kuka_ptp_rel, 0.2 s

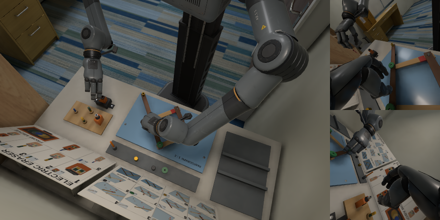R joints 18 62 -56 116 -9 -21 47, 534 -110 990, 46 11 -88, 58 72 39, 30, tips 17 23 123, 26 70 124, 6 70 124, -13 40 67. L joints 79 56 -126 85 -12 34 63, 488 148 903, -1 1 -100, 13 99 1, 30, tips 17 -23 124, 26 -69 124, 6 -70 125, -13 -40 66. Torso joints 795. Base. Camera 748 364 1696, -40 -26 -88, -58 81 3

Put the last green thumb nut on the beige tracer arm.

R: PTP_REL {A1 0.11, A2 -0.13, A3 -0.12, A4 -0.03, A5 -0.01, A6 -0.16, A7 -0.05}
R: GRIP(30.5)
L: PTP_REL {A1 -2.58, A2 5.32, A3 1.73, A4 3.61, A5 5.35, A6 -9.86, A7 5.56}
